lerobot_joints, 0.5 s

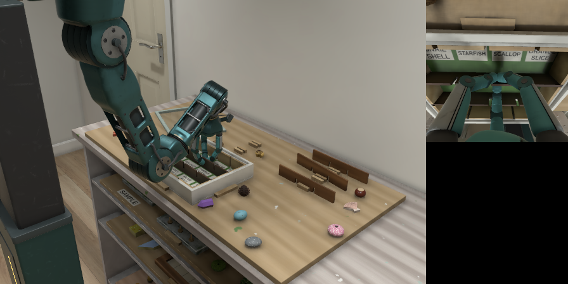R joints -12 13 108 31 -96 141, 439 133 54, -8 0 -100, -46 -88 4, 1, tips 0 -7 151, 6 3 151, -11 6 153. Torso joints 712. Base. Camera -258 -804 694, 55 71 -45, 79 -62 -1
{"j1.pos": -11.7, "j2.pos": 12.9, "j3.pos": 108.1, "j4.pos": 30.6, "j5.pos": -96.5, "j6.pos": 141.3, "grip.pos": 1, "thumb_x.pos": 0.0, "thumb_y.pos": -6.9, "thumb_z.pos": 150.7, "index_x.pos": 5.9, "index_y.pos": 3.4, "index_z.pos": 150.8, "middle_x.pos": -11.0, "middle_y.pos": 6.3, "middle_z.pos": 153.1, "t1.pos": 712.5, "forward.pos": 0.0, "left.pos": 0.0, "turn_left.pos": 0.0}

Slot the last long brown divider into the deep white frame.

{"j1.pos": -11.7, "j2.pos": 12.9, "j3.pos": 108.1, "j4.pos": 30.6, "j5.pos": -96.5, "j6.pos": 141.3, "grip.pos": 21, "thumb_x.pos": 0.0, "thumb_y.pos": -24.7, "thumb_z.pos": 152.2, "index_x.pos": 21.1, "index_y.pos": 12.1, "index_z.pos": 151.9, "middle_x.pos": -20.9, "middle_y.pos": 11.9, "middle_z.pos": 152.1, "t1.pos": 712.5, "forward.pos": 0.0, "left.pos": 0.0, "turn_left.pos": 0.0}
